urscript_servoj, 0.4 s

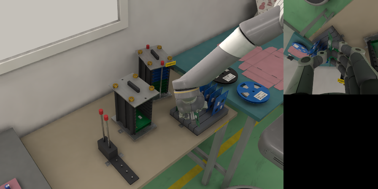R joints -43 26 0 118 -55 66 3, 454 181 983, 19 -51 -84, 68 68 -26, 0, tips 0 -11 175, 30 9 177, 0 8 177, -30 8 177. Torso joints 795. Base. Camera -55 920 1826, 57 -49 -66, -64 -77 1
servoj([-0.7487, 0.4564, 0.0048, 2.0554, -0.9581, 1.1530, 0.0469])
rq_move(255)
set_thumb([0.000, -0.011, 0.175])
set_index([0.030, 0.009, 0.177])
set_middle([0.000, 0.008, 0.177])
set_ring([-0.030, 0.008, 0.177])
set_torso([0.795])
set_base([0.000, 0.000, 0.0000])

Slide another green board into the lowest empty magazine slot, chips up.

servoj([-1.0483, 0.6197, 0.0033, 2.0673, -1.3206, 1.3257, 0.0201])
rq_move(254)
set_thumb([0.000, 0.010, 0.164])
set_index([0.030, -0.001, 0.173])
set_middle([0.000, -0.002, 0.172])
set_ring([-0.030, -0.003, 0.173])
set_base([0.000, 0.000, -0.0001])
